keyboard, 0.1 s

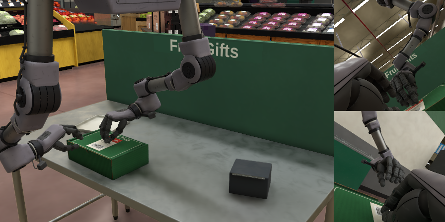R -229 522 1284, -42 84 -34, -76 -53 -37, 0, tips 15 43 123, 21 52 126, 5 49 126, -11 52 121, -28 48 109. L -324 498 1208, 58 50 64, -34 87 -37, 16, tips 15 -31 125, 22 -63 126, 5 -62 125, -12 -62 122, -31 -63 110. Base. Camera 1423, -1 31 95, 100 2 0

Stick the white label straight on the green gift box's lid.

R> d5 r15 w7 thumb 0 -2 1 index 1 3 1 middle 0 3 0 ring 0 1 0 little -1 3 0 L> a1 r8 z4
